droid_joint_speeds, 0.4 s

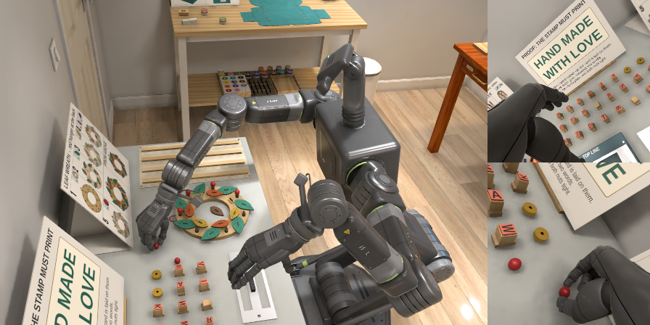R joints 104 -2 -104 54 87 -44 23, 650 125 837, 2 2 -100, 78 62 3, 6, tips 15 32 125, 15 62 125, 7 43 74, -10 40 66, -21 39 59. L joints 118 82 -61 97 88 -99 14, 425 480 1109, 2 0 -100, -100 0 -2, 96, tips 15 12 123, 21 -106 124, 4 -106 125, -13 -107 122, -28 -104 102. Torso joints 182. Base. Camera 597 1098 1898, -16 -77 -62, -98 17 3

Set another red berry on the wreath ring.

[0.01, 0.00, 0.01, 0.00, 0.01, -0.01, -0.01, 1.00, 0.003, 0.011, -0.002, 0.003, -0.007, -0.001, 0.000, 0.000, -0.006, 0.000, 0.000, -0.005, 0.000, 0.001, -0.004, 0.00, 0.00, 0.00, 0.00, 0.00, 0.00, 0.00, 0.00, 0.000, 0.000, 0.000, 0.000, 0.000, 0.000, 0.000, 0.000, 0.000, 0.000, 0.000, 0.000, 0.000, 0.000, 0.000, 0.000, 0.000, 0.000, 0.000]
